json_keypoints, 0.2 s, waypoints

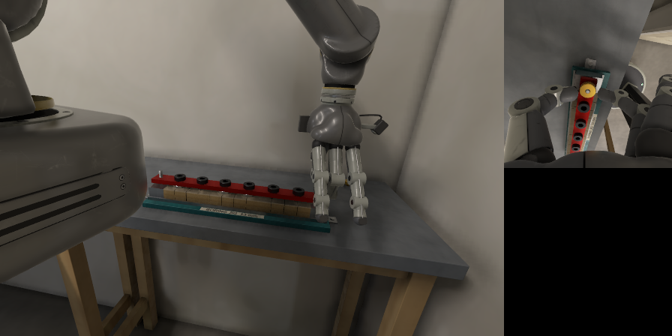R 479 -205 72, 1 0 -100, -91 -41 -1, 32, tips 0 -29 158, 30 121 160, 0 26 160, -30 121 160. Base. Camera 15 -262 268, 85 41 -33, 45 -89 5
{"arm": {"points": [478.0, -204.5, 192.2, 502.5, -194.1, 72.3, 455.3, -215.5, 72.1], "thumb": [0.0, -28.8, 158.1], "index": [30.3, 121.5, 159.8], "middle": [0.0, 26.3, 160.4], "ring": [-30.3, 121.4, 160.0]}, "base": [0.0, 0.0, 0.000]}

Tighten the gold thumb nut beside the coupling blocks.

{"arm": {"points": [478.3, -203.9, 191.9, 502.8, -193.7, 72.1, 455.4, -214.6, 71.8], "thumb": [0.0, -28.3, 158.2], "index": [30.3, 123.8, 157.7], "middle": [0.0, 26.0, 160.4], "ring": [-30.3, 124.7, 156.6]}}
